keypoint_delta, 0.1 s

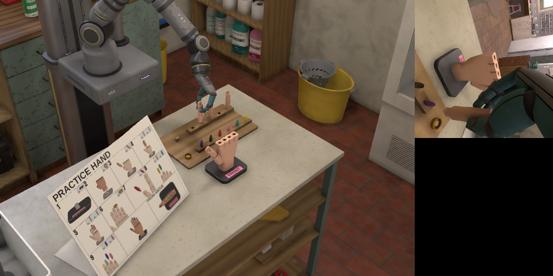R -22 1085 1486, -37 87 -33, 68 1 -73, 12, tips 13 26 104, 18 50 105, 3 50 105. Base. Camera 1251, 0 63 77, 100 0 0

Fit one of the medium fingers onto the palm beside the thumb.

R522471445509501492493501509t501508498i500495498m500497499
